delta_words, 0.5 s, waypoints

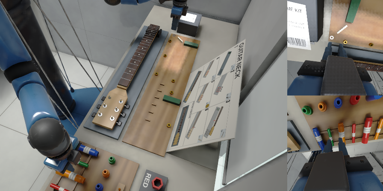R -206 659 192, 0 100 0, -35 0 -94, 23. L 190 662 923, -1 100 0, -35 -1 -94, 23. Base. Camera 742, 3 82 57, 100 -3 0

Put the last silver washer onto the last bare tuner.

R right 0 tipaway 0 L right 8 down 35 away 13 tipaway 0 B500500500
